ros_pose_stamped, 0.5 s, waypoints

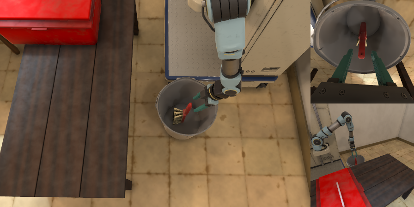R 573 -163 292, 0 -37 -93, 100 0 -1, 48. Camera 948 -336 1325, -34 -1 -94, -1 100 -1
pose: {position: {x: 0.5731, y: -0.1625, z: 0.2916}, orientation: {x: 0.692, y: 0.696, z: -0.137, w: 0.133}}
gripper: {position: 0.0480}

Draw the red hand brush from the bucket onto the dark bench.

pose: {position: {x: 0.5714, y: -0.1943, z: 0.2117}, orientation: {x: 0.692, y: 0.696, z: -0.136, w: 0.134}}
